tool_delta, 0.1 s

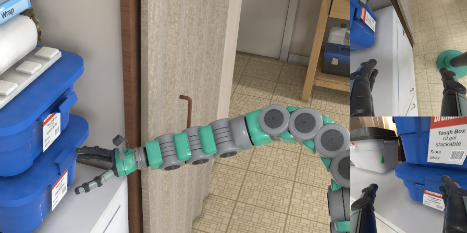R -218 869 997, -97 19 -14, -14 0 99, 126, tips 0 -75 146, 12 75 147, -12 74 147. L -158 885 665, 2 83 56, 87 26 -41, 126, tips 0 75 145, 12 -74 147, -12 -74 147. Camera 2049, 2 57 82, 100 -4 0

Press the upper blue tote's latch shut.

R548499492498502500500t500500500i500500500m500500500 L500500500
